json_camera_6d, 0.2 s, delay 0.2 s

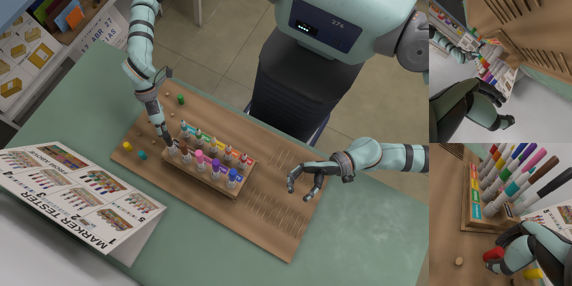R -163 -56 957, 1 33 94, 26 91 -33, 30, tips 13 18 105, 18 61 106, 4 61 105. L 213 126 773, -54 79 -29, 84 48 -26, 26, tips 13 -20 105, 18 -59 105, 4 -59 106. Base. Camera 922, -2 -34 -94
{"right": {"position": [-0.163, -0.056, 0.957], "rotation": [0.965, -0.252, 0.076, 0.263, 0.908, -0.326], "gripper": 0.030, "thumb": [0.013, 0.018, 0.105], "index": [0.018, 0.061, 0.106], "middle": [0.004, 0.061, 0.105]}, "left": {"position": [0.213, 0.126, 0.773], "rotation": [0.066, 0.384, 0.921, 0.836, 0.482, -0.261], "gripper": 0.026, "thumb": [0.013, -0.020, 0.105], "index": [0.018, -0.059, 0.105], "middle": [0.004, -0.059, 0.106]}, "base": [0.000, 0.000, 0.000]}

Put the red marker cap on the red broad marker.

{"right": {"position": [-0.163, -0.056, 0.957], "rotation": [0.965, -0.252, 0.078, 0.263, 0.908, -0.327], "gripper": 0.018, "thumb": [0.013, 0.024, 0.105], "index": [0.018, 0.054, 0.106], "middle": [0.004, 0.056, 0.105]}, "left": {"position": [0.214, 0.127, 0.773], "rotation": [0.067, 0.385, 0.921, 0.836, 0.481, -0.262], "gripper": 0.027, "thumb": [0.013, -0.020, 0.105], "index": [0.018, -0.059, 0.105], "middle": [0.004, -0.059, 0.106]}, "base": [0.000, 0.000, 0.000]}
